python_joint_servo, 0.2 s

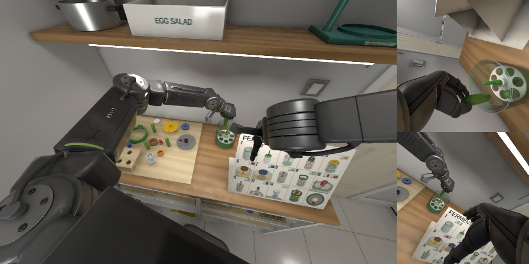R joints 135 22 -117 133 -101 68 -69, 402 -29 1217, 0 0 -100, 100 0 0, 81, tips 13 -10 103, 18 89 104, 3 90 105, -11 90 102, -24 88 86. L joints 89 31 -112 76 89 -22 -40, 668 107 1052, 51 15 -85, -22 97 3, 13, tips 13 -26 104, 20 -50 105, 5 -53 105, -8 -34 51, -18 -34 47. Torso joints 872. Base. Head 24 49. Camera 125 32 1538, 59 27 -76, 41 -91 0
right.servo_j([2.352, 0.387, -2.037, 2.320, -1.768, 1.184, -1.199])
right.gripper.move(0.081)
right.move_thumb(0.013, -0.010, 0.103)
right.move_index(0.018, 0.089, 0.104)
right.move_middle(0.003, 0.090, 0.105)
right.move_ring(-0.011, 0.090, 0.102)
right.move_little(-0.024, 0.088, 0.086)
left.servo_j([1.560, 0.538, -1.954, 1.320, 1.561, -0.393, -0.705])
left.gripper.move(0.013)
left.move_thumb(0.013, -0.026, 0.104)
left.move_index(0.020, -0.050, 0.105)
left.move_middle(0.005, -0.053, 0.105)
left.move_ring(-0.008, -0.034, 0.051)
left.move_little(-0.018, -0.034, 0.047)
torso.move(0.872)
base.move(0.000, 0.000, 0.000)
head.move(0.419, 0.860)

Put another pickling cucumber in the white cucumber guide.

right.servo_j([2.353, 0.387, -2.037, 2.320, -1.767, 1.184, -1.199])
left.servo_j([1.425, 0.485, -1.952, 1.197, 1.595, -0.304, -0.813])
left.gripper.move(0.000)
left.move_thumb(0.013, -0.030, 0.103)
left.move_index(0.020, -0.049, 0.105)
left.move_middle(0.005, -0.050, 0.104)
left.move_little(-0.017, -0.034, 0.047)
